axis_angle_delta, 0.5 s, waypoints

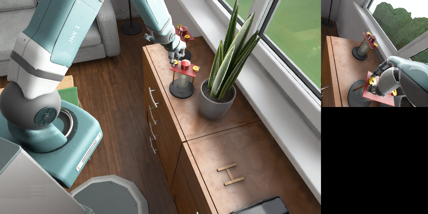R 620 -166 162, -2 0 -100, 95 -32 -2, 10, tips 12 29 125, 17 63 126, 7 43 70. Base. Camera -91 -354 810, 56 19 -80, 37 -93 3

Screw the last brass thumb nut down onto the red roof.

position: 0.0 -0.1 0.1; rotation: -0.13 0.71 -0.69 0.1; gripper: 1.7; thumb: 0.4 -0.5 0.0; index: -0.3 0.5 0.0; middle: 0.0 0.0 -0.1
base: 0.0 0.0 0.0
